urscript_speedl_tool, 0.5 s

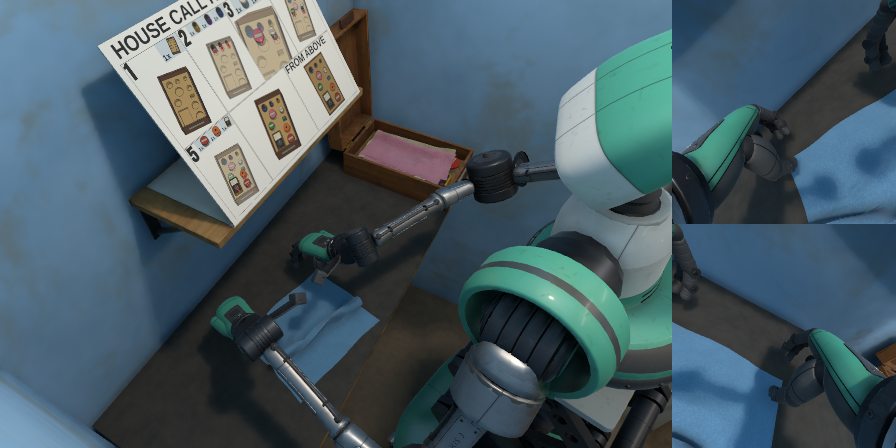R -87 868 609, -17 98 6, -73 -17 66, 51, tips 15 13 124, 24 79 125, 6 79 125, -10 40 66, -21 39 59. L -222 870 468, -7 98 17, 68 18 -72, 37, tips 15 -21 124, 24 -73 125, 6 -73 125, -10 -40 66, -21 -39 60. Base. Camera 912, -2 76 65, 100 3 0

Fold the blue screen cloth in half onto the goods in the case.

speedl(in_tool([0.007, -0.134, -0.043, 0.15, 0.01, 0.08]), a=5) # right
rq_move(120) # right
set_thumb([0.000, 0.000, 0.000]) # right
set_index([0.000, 0.000, 0.000]) # right
set_middle([0.000, 0.000, 0.000]) # right
set_ring([0.000, 0.000, 0.000]) # right
set_little([0.000, 0.000, 0.000]) # right
speedl(in_tool([0.011, 0.114, -0.045, -0.15, 0.00, -0.05]), a=5) # left
rq_move(157) # left
set_thumb([0.000, 0.000, 0.000]) # left
set_index([0.000, 0.000, 0.000]) # left
set_middle([0.000, 0.000, 0.000]) # left
set_ring([0.000, 0.000, 0.000]) # left
set_little([0.000, 0.000, 0.000]) # left
set_base([0.000, 0.000, 0.000])
